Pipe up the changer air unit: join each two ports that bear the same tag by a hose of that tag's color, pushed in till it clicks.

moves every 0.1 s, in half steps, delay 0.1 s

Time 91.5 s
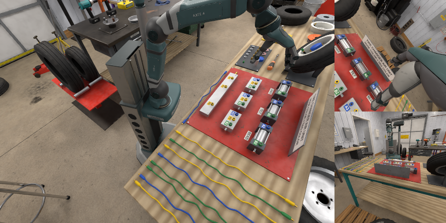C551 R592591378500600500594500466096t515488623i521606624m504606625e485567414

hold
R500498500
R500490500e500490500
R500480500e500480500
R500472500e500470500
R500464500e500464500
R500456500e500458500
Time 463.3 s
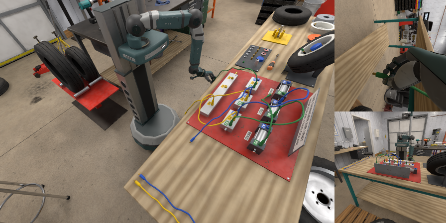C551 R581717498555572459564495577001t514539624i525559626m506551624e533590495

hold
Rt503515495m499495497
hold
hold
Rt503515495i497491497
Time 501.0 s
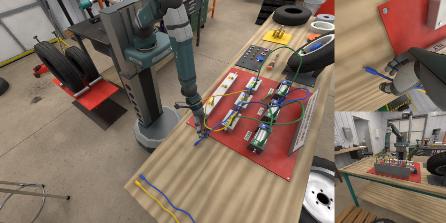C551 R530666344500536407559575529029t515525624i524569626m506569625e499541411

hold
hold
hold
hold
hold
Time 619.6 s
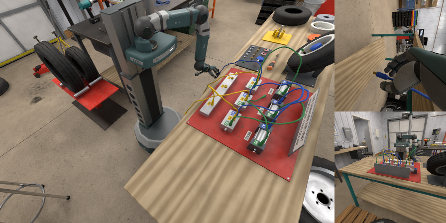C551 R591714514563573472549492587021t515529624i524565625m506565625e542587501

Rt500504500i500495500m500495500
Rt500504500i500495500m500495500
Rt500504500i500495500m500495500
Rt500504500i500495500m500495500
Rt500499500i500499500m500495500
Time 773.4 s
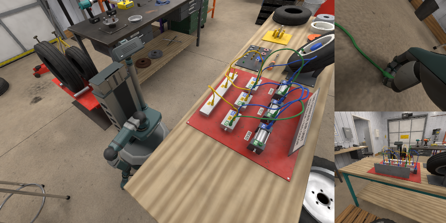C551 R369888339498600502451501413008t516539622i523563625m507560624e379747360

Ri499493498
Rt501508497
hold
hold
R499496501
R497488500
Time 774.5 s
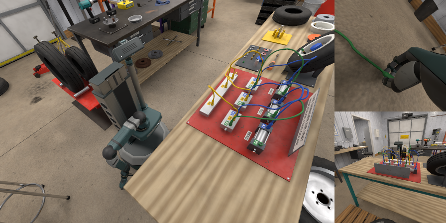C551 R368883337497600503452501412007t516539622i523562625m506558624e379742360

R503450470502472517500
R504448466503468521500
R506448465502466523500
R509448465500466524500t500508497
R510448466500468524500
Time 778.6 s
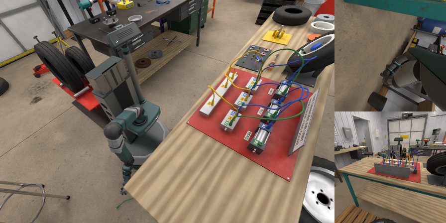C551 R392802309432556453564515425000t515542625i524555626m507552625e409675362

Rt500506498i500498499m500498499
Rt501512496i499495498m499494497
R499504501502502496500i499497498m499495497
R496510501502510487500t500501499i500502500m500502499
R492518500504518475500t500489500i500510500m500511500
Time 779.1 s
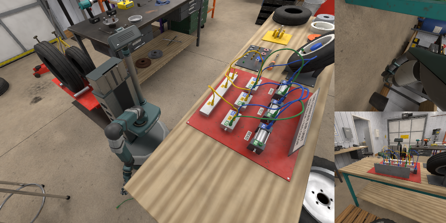C551 R392803310432557454563514424000t516544624i524553625m506551625e409677363

R487526501506528465500t500483500i501513500m500515500
R484532501508534458500i500511500
R483534502506538456500
R483534502506540456500
R483534502506540459500
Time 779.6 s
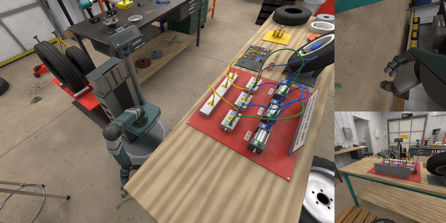C551 R389811311446580475541499409023t515528624i524566625m506566625e406679363

R483534502506540459500
R483534502506542459500
R480534502506544462500
R481536503504544463500
R483536505504544466500
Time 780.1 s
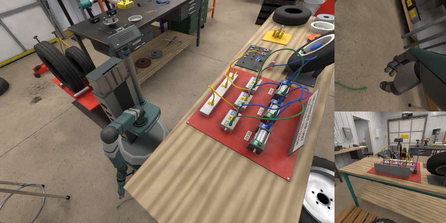C551 R385821312473596496502497400024t516527624i524566625m506567625e401684361

R484532504504540469500
R486526502504536475500
R489520502504526480500
R491512502502518487500
hold
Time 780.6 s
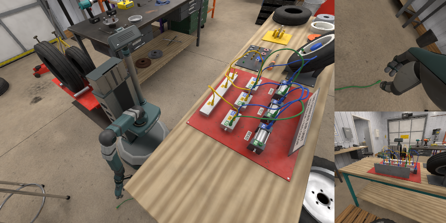C551 R382829313497600504471503404024t516527624i524566625m506567625e396689360

hold
R500500500
hold
B497500500
B487500500
B471500500
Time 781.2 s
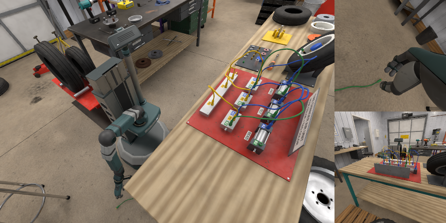C551 R381829313498600504469504405024t516527624i524566625m506567625e396690360

B456500500
B448500500
B449500501
B456500501
B468500500
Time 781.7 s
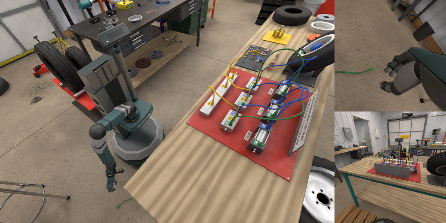C551 R362829326498600504469503405024t516527624i524566625m506567625e377690372

B484500500
hold
hold
hold
hold
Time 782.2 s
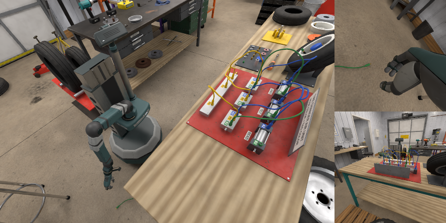C551 R357829329498600504469503405024t516527624i524566625m506567625e370690376

R524504500500494500500
R552508501500488500500
R581514502500482500500
R599516502500478500500
R610518499500476500500
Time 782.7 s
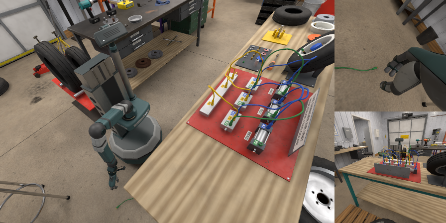C551 R369831329498600504479503402024t516527624i524566625m506567625e376691374

R613518499500476500500
R615518501500474500500
R613518502500474500500
R613518505500474500500
R611522509500474500500
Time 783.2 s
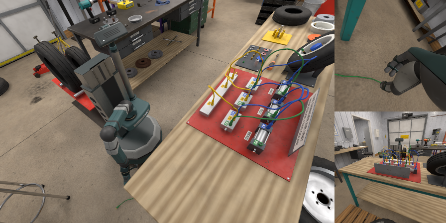C551 R397836330496600503502504400024t516527624i524566625m506567625e393694369

R610528519500476500500
R606532530500476497500
R600538541500476500500
R593542548500476500500
R587546556500476500500
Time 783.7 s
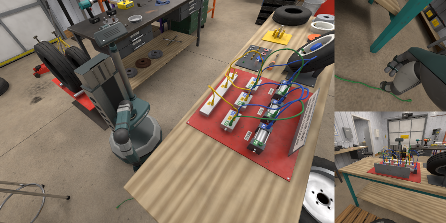C551 R424844337496600503525504403024t516527624i524566625m506567625e412701368

R584548562499478499500
R581550565499478499500
R579550566500476500500
R578550567500474500500
R576548566500474500500
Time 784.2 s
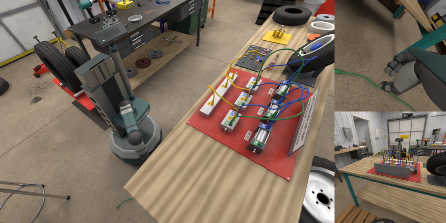C551 R444857353495600502545504411024t516527624i524566625m506567625e430714371

R572544561501476499500
R566540554501480499500
R551530541501484499500
R535520530500488500500
R519510518
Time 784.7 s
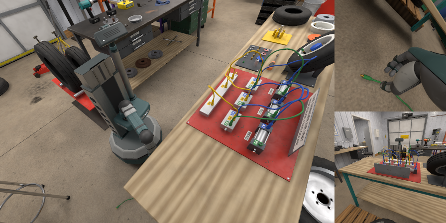C551 R460867366495600501561504421024t516527624i524566625m506567625e446725379

R508504506
hold
hold
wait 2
R506522500499498499500
R513546499
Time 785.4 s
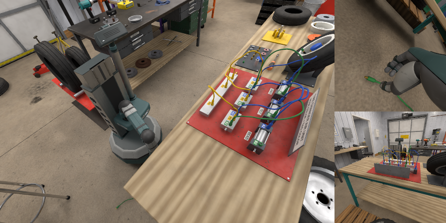C551 R462869367495600501563504422024t516527624i524566625m506567625e448727381

R514564501499498499500
R514568501497498497500
R508562500496498498500
R503548500496498498500
R501532501
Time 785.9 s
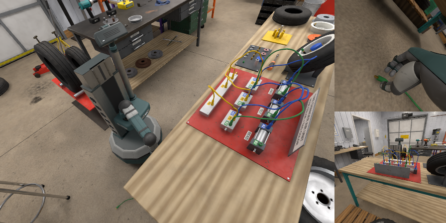C551 R465885367497600499564501423024t516527624i524566625m506567625e448742383

R501520501
R500510500
R500506500
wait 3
R499502501t500504500i500497500m500495500
hold
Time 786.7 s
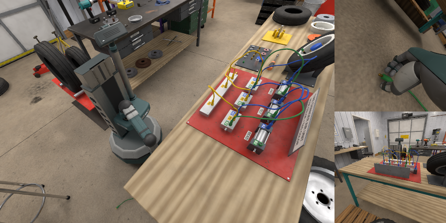C551 R465888367497600498565500424024t515527624i524566625m506567625e448748384

Rt500505500i500496500
R499502501t500504500i500496500m500495500
R499502501t500503500i500495500m500495500
Rt500503500i500494500m500495500
Rt500499500i500493500m500501500
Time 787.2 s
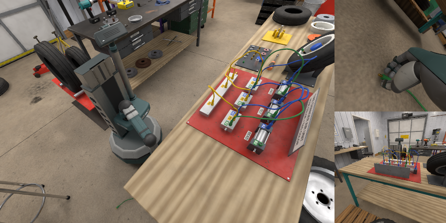C551 R465888367498600498564500424015t516532624i524564626m506560626e448748384

Ri500493499
Ri500491499
Ri499491499
Ri499492499
Rt500504499i499496498m500497499
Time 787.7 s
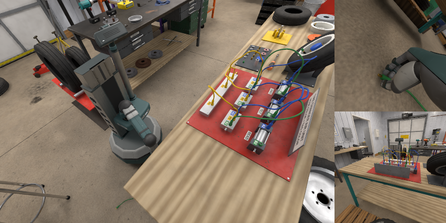C551 R465888367498600498564500424013t515531624i525557627m506561626e448747384

Rt501510498i498494497m500494498
Rt501516495i498492496m500492496
Rt501516495i498491497m500493497
hold
hold
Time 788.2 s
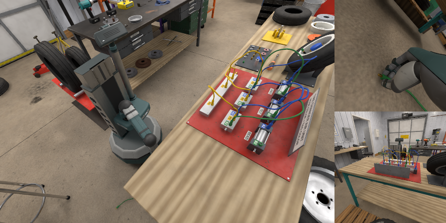C551 R465888367498600498565500424008t515534624i524555626m507558624e448748384

hold
R499492501
R499480501
R497466497500504497500
R493456493502510496500
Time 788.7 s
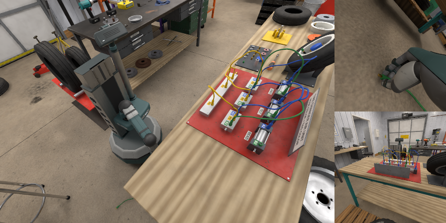C551 R465886367497600498565500424008t515534624i524555626m507558625e448746384

R482442481503526486500
R469434469505544476500
R459432461507552469500
R457432458507554466500
R455432460506554465500
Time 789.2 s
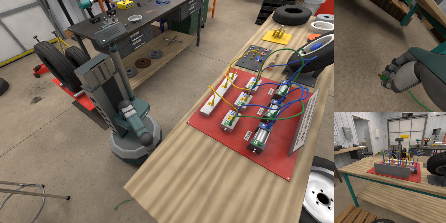C551 R460871362513599500540495409008t515534624i524554626m507558625e443733378

R455430460503552465500
R454430461502548466500
R452428462503546468500
R452424465501542469500
R449418465497540470500
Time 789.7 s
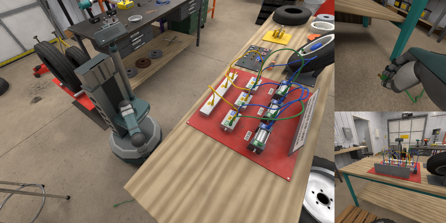C551 R449852351542590491493493400008t515534624i524554626m507558625e432721371

R449416468496536471500t503515495
R450414469494534473500
R449414471493530477500
R449414471493528477500
R450414472493528477500
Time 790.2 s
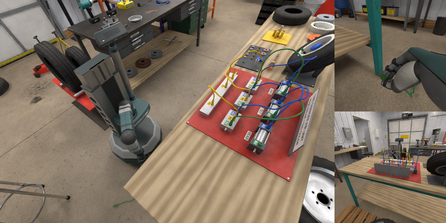C551 R437829342558576471460496408008t516534624i525555626m507558625e420705369

R450414472493528477500
R450414472491526478500
R453414472491524478500
R456412473491522478500
R459408475491520481500
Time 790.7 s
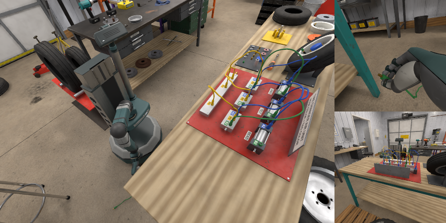C551 R425805334563561452439500421008t516534624i525555626m507558625e409688373

R461406478494518484500
R466404480494514487500
R470402482495512488500
R475400485496510490500
R478398488497508494500
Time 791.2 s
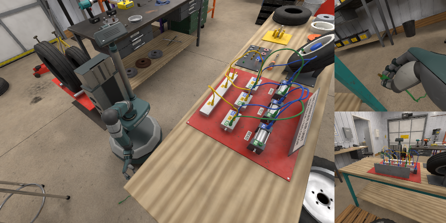C551 R415780328562549439428505431008t516534624i525555626m507558625e402667386

R481398488497506497500
R482396489499506499500
R483396491
R485396492501504499500
R486396491500504497500
